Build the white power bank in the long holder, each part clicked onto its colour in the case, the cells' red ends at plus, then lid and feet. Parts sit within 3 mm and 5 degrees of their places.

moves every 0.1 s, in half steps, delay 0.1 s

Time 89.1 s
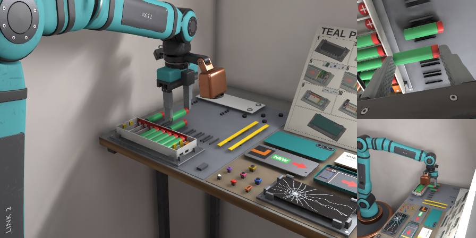C525 R496618517500600500565500576064

R381504457
R411518467
R443528478
R472526489
hold
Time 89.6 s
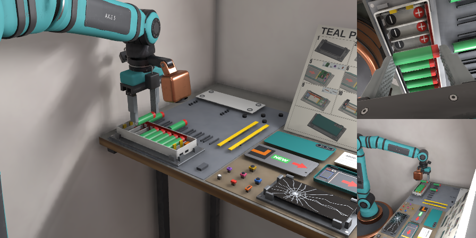C525 R477620510500600500565500576064

hold
hold
hold
R499508498
R499518498
R499522498
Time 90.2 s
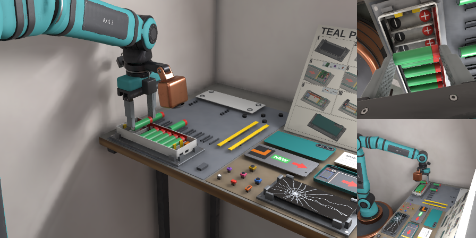C525 R476624510500600500565500576064

R499516498
R499508498
R499502498502500499510
R499500498502500499506
R499498498
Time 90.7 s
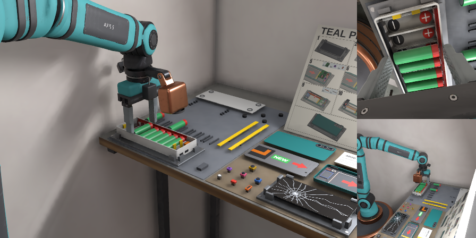C525 R476626510500600500565500576074

hold
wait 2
R499490498
R499484498
R499484498
hold
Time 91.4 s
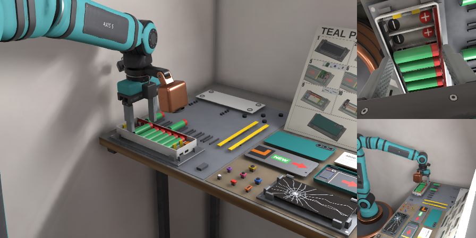C525 R476625510500600500565500576070

hold
R499498498500500500460
R499498498500500500460
R499498498500500500460
R499498498500500500473
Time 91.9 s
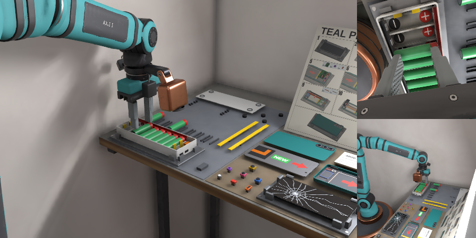C525 R476624510500600500565500576031

hold
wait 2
R499506498
R499514498
R499518498
R499518498
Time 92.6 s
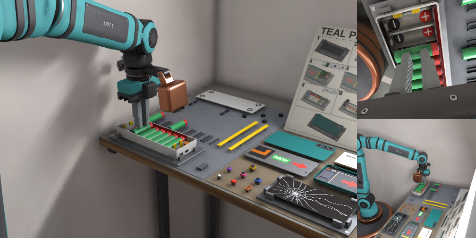C525 R476626510500600500565500576014

R499516498
R499518498
hold
hold
hold
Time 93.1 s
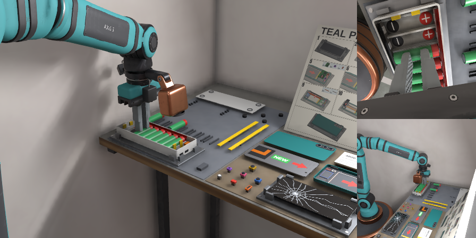C525 R476628510500600500565500576013

R499490498
R504474502
R521466511
R542468524500500500540
R569482541500500500540
R587492555500500500540
